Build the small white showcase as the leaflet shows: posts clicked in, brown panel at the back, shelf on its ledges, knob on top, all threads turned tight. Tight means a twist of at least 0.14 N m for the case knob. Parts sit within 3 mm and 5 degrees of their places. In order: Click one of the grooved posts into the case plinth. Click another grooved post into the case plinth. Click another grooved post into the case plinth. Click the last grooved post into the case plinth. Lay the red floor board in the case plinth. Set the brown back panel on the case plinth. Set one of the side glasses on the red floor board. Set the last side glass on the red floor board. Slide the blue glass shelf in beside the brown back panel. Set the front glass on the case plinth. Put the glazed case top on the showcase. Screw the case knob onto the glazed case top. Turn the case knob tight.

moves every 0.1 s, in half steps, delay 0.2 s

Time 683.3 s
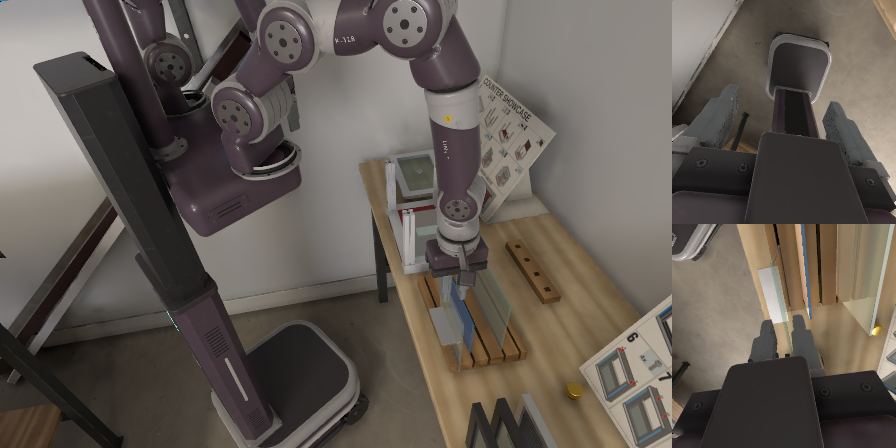C539 R538664381500600500599500512020e523541387 L450627512499600500564500423094e428505502

R498542502
R496530501
R496518499
R498508500
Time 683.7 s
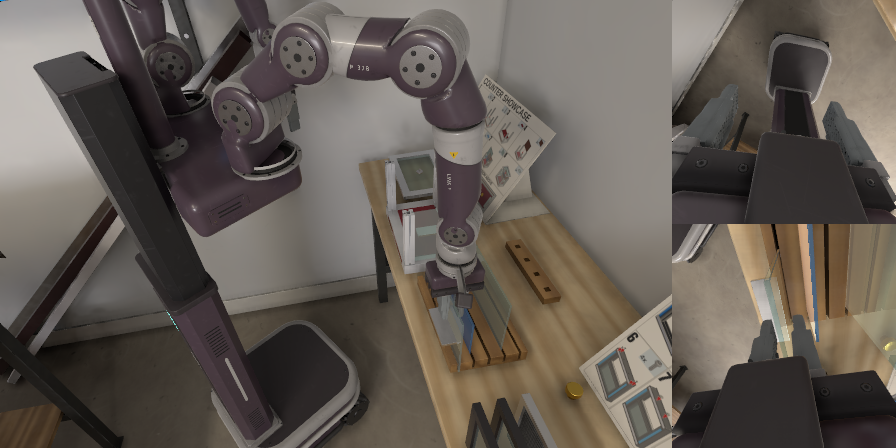C539 R538676381500600500599500512020e525551386 L450627512499600500564500423094e428505502

hold
hold
hold
R498498500500500500480
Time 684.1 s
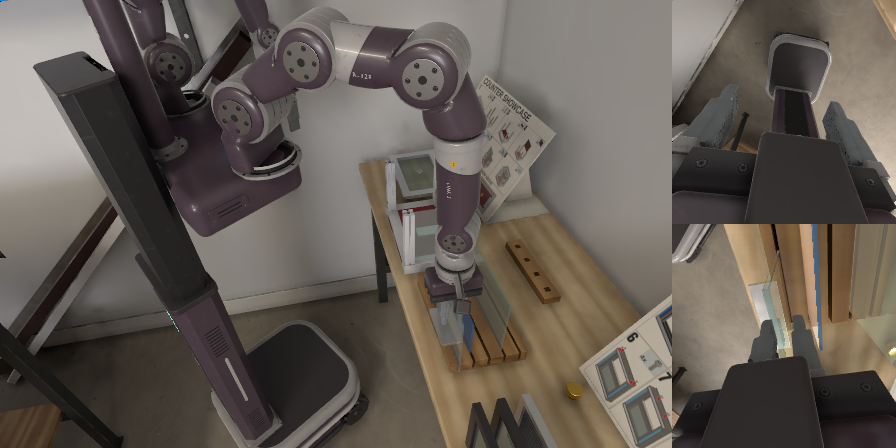C539 R538678381501600500599500512020e525552386 L450627512499600500564500423094e428505502

hold
hold
hold
hold
hold
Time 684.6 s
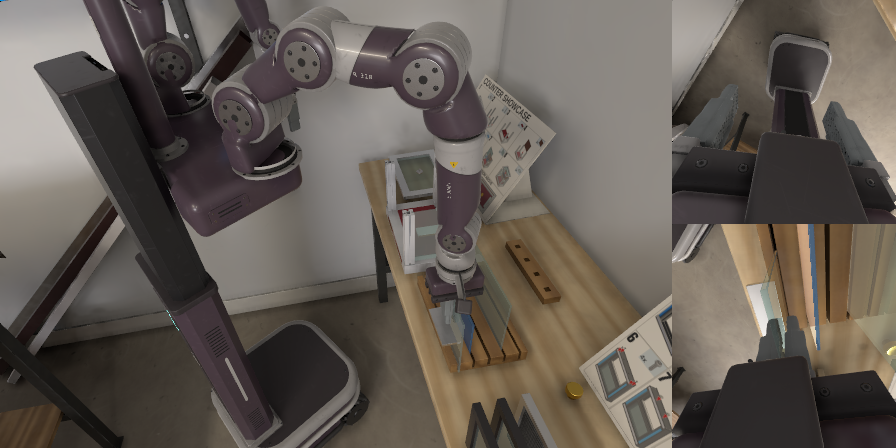C539 R539678381501600500599499512008e525552386 L451627512499600500564500423094e428505502

R494488501
R494474501
R494454501
R494438501
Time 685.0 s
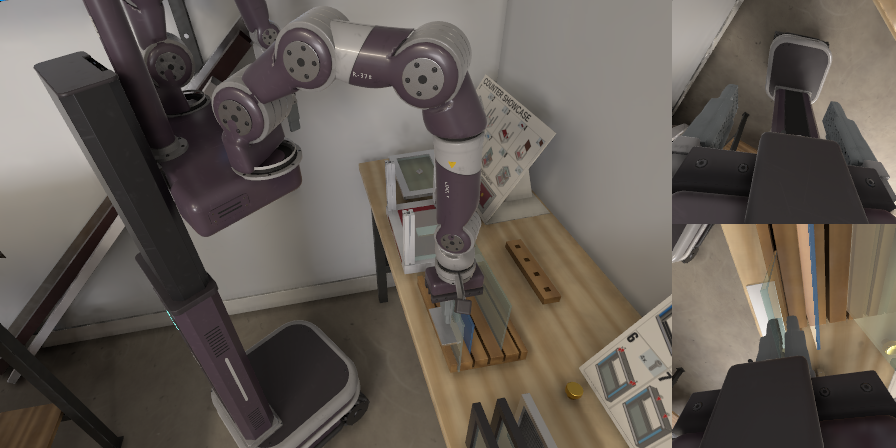C539 R539676381501600500599499512008e525550386 L451627512499600500564500423094e428505502

R494430501
R498432500
R500448500
R500468500
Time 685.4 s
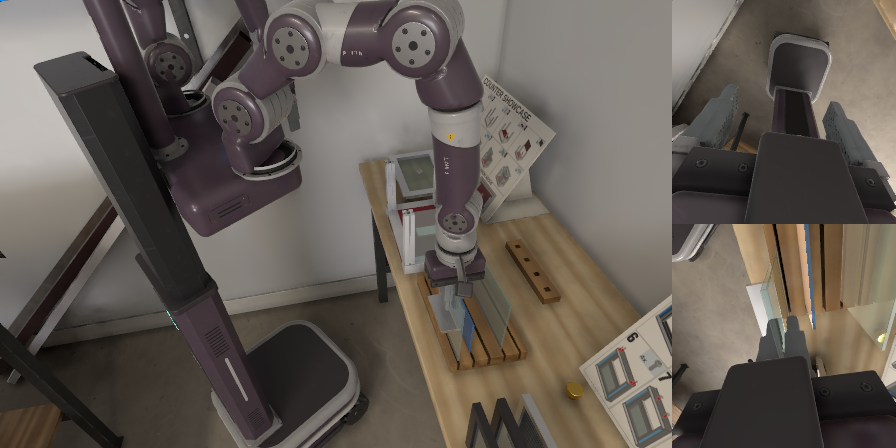C539 R538663381501600500599499512008e521537388 L450627512499600500564500423094e428505502

R500484500
hold
hold
hold
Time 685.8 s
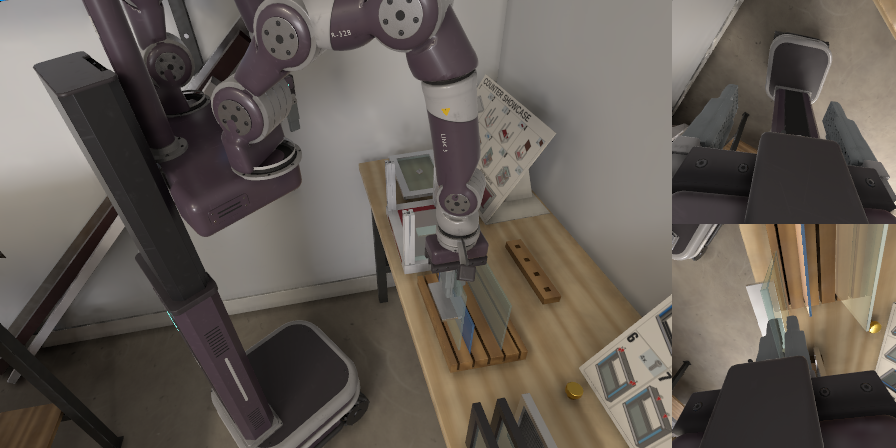C539 R538658381500600500599500512008e519534389 L450627512499600500564500423094e428505502

R499484508500496500500
R499470518500494500500
R498450534500488500500
R497436550500482500500
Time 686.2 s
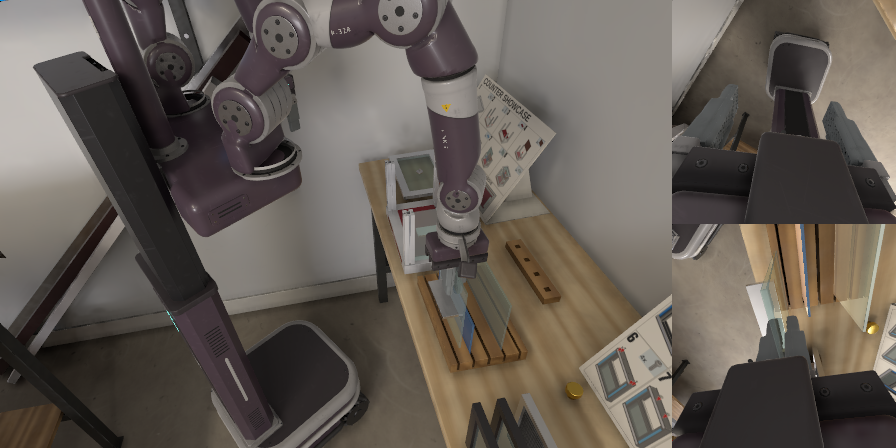C539 R539655382500600500599500515008e519531391 L450627512499600500564500423094e428505502

R496432564500476500500
R496434575502472500500
R497440581502470500500
R498446585502468500500
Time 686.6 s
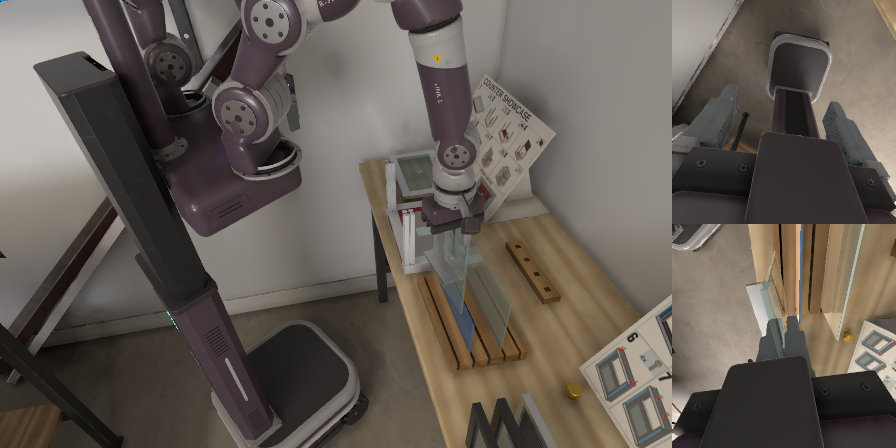C539 R538641396501600499595500531008e513519402 L450627512499600500564500423094e428505502

R498452587502468500500
R497456591502466500500
R497464593502466500500
R496470595502466500500
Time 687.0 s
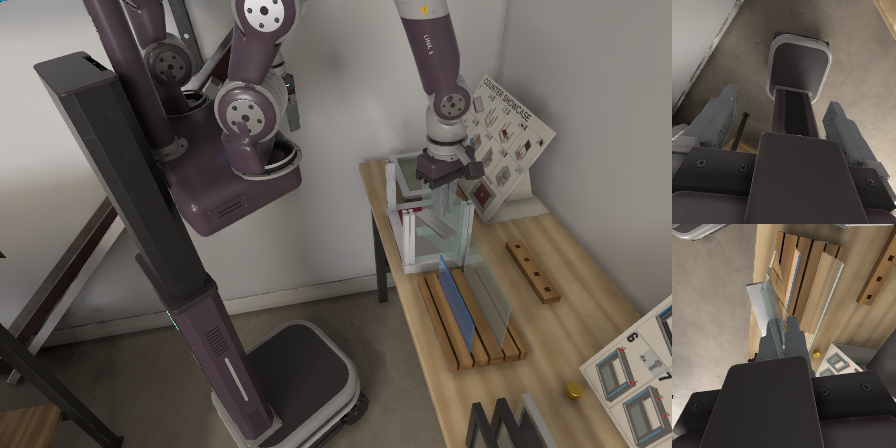C539 R539630415501600499584500554008e507511415 L450627512499600500564500423094e428505502

R496478595502466500500
R497486593502466500500
R498492595502464500500
R499496593502464500500
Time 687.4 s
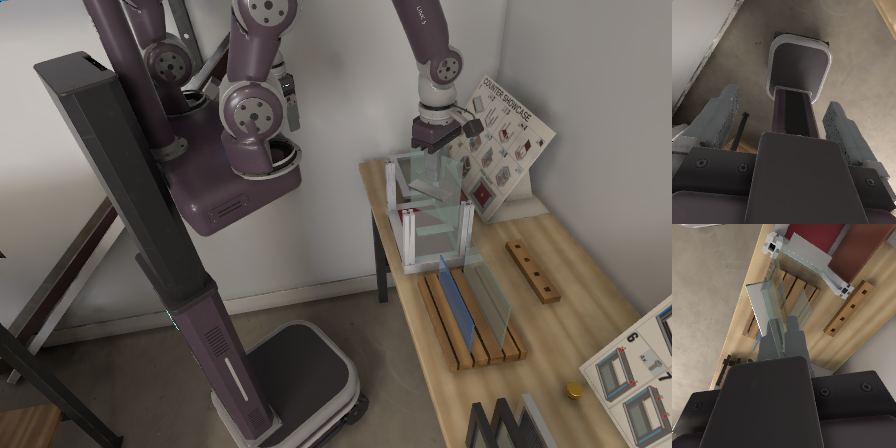C539 R538626436501600499567500574008e504509427 L450627512499600500564500423094e428505502

R496498595502464500500
R496498595502466500500
R496496595502466498500
R499496593502464498500
